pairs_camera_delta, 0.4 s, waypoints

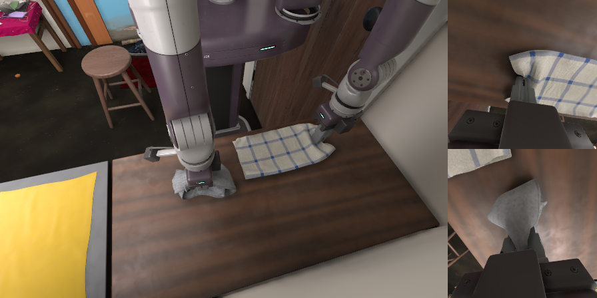R -55 79 524, -2 51 86, 17 85 -50, 21. L 271 -34 601, -7 52 85, -94 24 -23, 2. Base. Camera 643, 2 -51 -86

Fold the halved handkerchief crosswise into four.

R: position x=+0 y=-30 z=-50 rotation rx=+0.1 ry=+0.1 rz=+0.0 grip=-4 | L: position x=-33 y=-21 z=-52 rotation rx=+0.9 ry=+3.9 rz=+0.6 | base forward=+0 left=+0 turn_left=+0.0
